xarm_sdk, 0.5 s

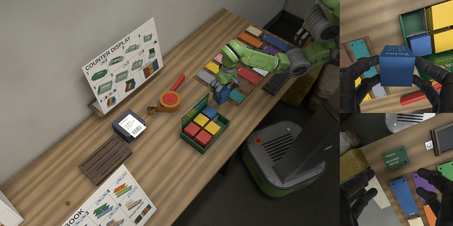R 344 -99 137, 0 0 -100, -10 100 0, 69, tips 18 -43 146, 18 42 146, -18 43 147, -18 -43 146. L 180 507 187, 2 1 -100, -16 99 1, 50, tips 18 34 146, 18 -32 146, -18 -32 146, -18 33 146. Base. Camera -501 1047 1272, 51 -20 -84, -38 -92 -1
right.set_servo_cartesian([344.0, -99.3, 136.7, -179.8, 0.2, -174.3])
right.set_gripper_position(467)
right.move_thumb(18.4, -42.9, 146.3)
right.move_index(18.4, 42.5, 146.3)
right.move_middle(-18.4, 43.0, 146.5)
right.move_ring(-18.4, -42.7, 146.2)
left.set_servo_cartesian([180.1, 506.7, 186.5, 179.7, 1.1, -170.6])
left.set_gripper_position(337)
left.move_thumb(18.4, 33.5, 145.9)
left.move_index(18.4, -32.4, 146.0)
left.move_middle(-18.4, -32.4, 145.8)
left.move_ring(-18.4, 33.5, 145.9)
base.move(0.0, 0.0, 0.0)

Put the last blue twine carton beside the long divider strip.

right.set_servo_cartesian([344.1, -99.2, 136.7, -179.8, 0.2, -174.3])
right.set_gripper_position(472)
right.move_thumb(18.4, -42.1, 146.3)
right.move_index(18.4, 42.4, 146.3)
right.move_middle(-18.4, 43.4, 146.5)
right.move_ring(-18.4, -43.4, 146.2)
left.set_servo_cartesian([67.4, 521.3, 187.6, 179.8, 0.4, -160.5])
left.set_gripper_position(237)
left.move_thumb(18.4, 21.3, 143.3)
left.move_index(18.4, -14.7, 141.5)
left.move_middle(-18.4, -14.6, 141.3)
left.move_ring(-18.4, 15.2, 141.6)
